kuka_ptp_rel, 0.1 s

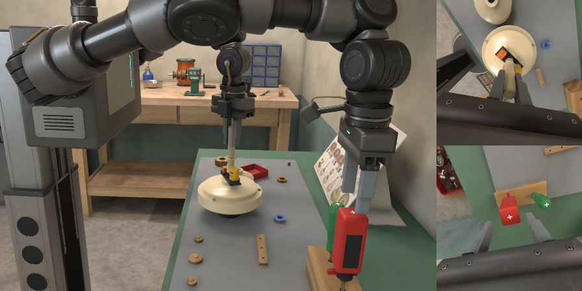R joints 115 25 -131 56 -78 35 114, 644 -388 272, 0 0 -100, -5 100 0, 64. L joints 115 0 -106 109 -67 19 73, 425 1 232, 0 -1 -100, 81 -59 0, 18. Torso joints 750. Base. Camera 463 -956 539, -7 95 -32, 100 8 2

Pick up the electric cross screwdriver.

R: PTP_REL {A1 0.08, A2 0.07, A3 0.09, A4 0.19, A5 -0.05, A6 -0.10, A7 0.10}
L: PTP_REL {A1 -0.29, A2 0.06, A3 0.49, A4 0.06, A5 -0.54, A6 -0.21, A7 12.03}
L: GRIP(9.3)
